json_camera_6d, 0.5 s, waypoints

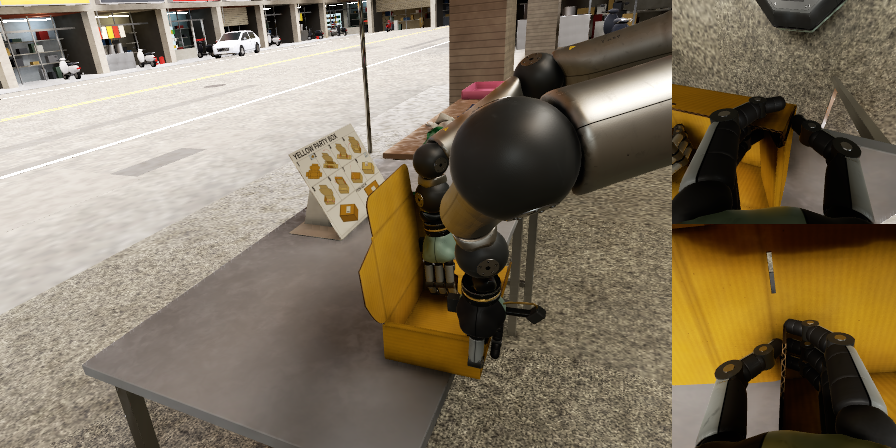R 258 152 1108, 21 92 33, -44 39 -81, 0, tips 0 -8 142, 23 9 145, 0 7 144, -23 4 142. L 255 229 842, 17 80 58, -40 59 -70, 25, tips 0 16 142, 23 -8 142, 0 -27 146, -23 -29 146. Base. Camera 614, -9 -92 -39
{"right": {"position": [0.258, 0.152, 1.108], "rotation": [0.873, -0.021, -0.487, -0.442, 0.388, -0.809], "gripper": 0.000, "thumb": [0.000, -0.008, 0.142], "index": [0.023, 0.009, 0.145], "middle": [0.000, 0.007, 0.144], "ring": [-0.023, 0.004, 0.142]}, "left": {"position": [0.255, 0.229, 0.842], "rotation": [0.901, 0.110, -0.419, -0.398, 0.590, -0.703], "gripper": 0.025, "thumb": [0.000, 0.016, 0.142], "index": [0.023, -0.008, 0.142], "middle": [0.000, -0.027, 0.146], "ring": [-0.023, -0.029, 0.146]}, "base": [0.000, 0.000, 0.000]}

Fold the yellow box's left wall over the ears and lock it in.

{"right": {"position": [0.263, 0.163, 1.113], "rotation": [0.868, -0.040, -0.494, -0.441, 0.395, -0.806], "gripper": 0.000, "thumb": [0.000, 0.015, 0.128], "index": [0.023, -0.005, 0.139], "middle": [0.000, -0.004, 0.140], "ring": [-0.023, -0.004, 0.140]}, "left": {"position": [0.249, 0.238, 0.840], "rotation": [0.910, 0.098, -0.403, -0.334, 0.748, -0.574], "gripper": 0.007, "thumb": [0.000, -0.008, 0.130], "index": [0.023, -0.008, 0.142], "middle": [0.000, -0.004, 0.140], "ring": [-0.023, -0.005, 0.140]}, "base": [0.000, 0.000, 0.000]}
